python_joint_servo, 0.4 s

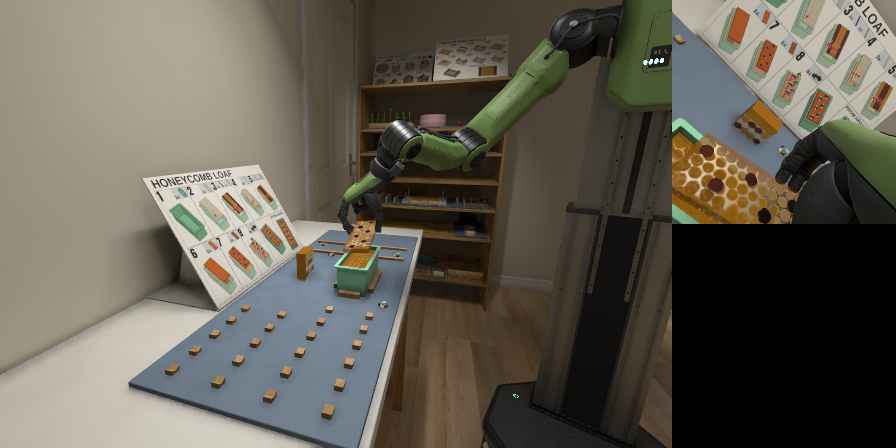R joints 17 35 81 -94 56, 465 -501 131, -24 0 -97, 34 -94 -9, 52, tips 14 12 125, 23 79 126, 7 80 125, -10 43 55. Torso joints 842. Base. Camera 1085 -89 330, -76 -61 -25, -62 78 -1
arm.servo_j([0.304, 0.615, 1.408, -1.644, 0.972])
arm.gripper.move(0.052)
arm.move_thumb(0.014, 0.012, 0.125)
arm.move_index(0.023, 0.079, 0.126)
arm.move_middle(0.007, 0.080, 0.125)
arm.move_ring(-0.010, 0.043, 0.055)
torso.move(0.842)
base.move(0.000, 0.000, 0.000)

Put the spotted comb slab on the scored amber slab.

arm.servo_j([0.348, 0.578, 1.307, -1.591, 0.975])
arm.gripper.move(0.037)
arm.move_thumb(0.015, 0.031, 0.123)
arm.move_index(0.023, 0.070, 0.124)
arm.move_middle(0.007, 0.071, 0.124)
arm.move_ring(-0.010, 0.043, 0.056)
